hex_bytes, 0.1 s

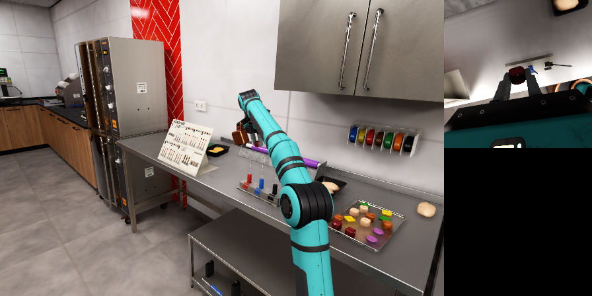R 177 339 1143, 26 94 23, 67 -1 -74, 29. Base. Camera 602, 0 31 95, 100 -1 0

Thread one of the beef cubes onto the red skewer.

7DE7D9835800800800C88800800800
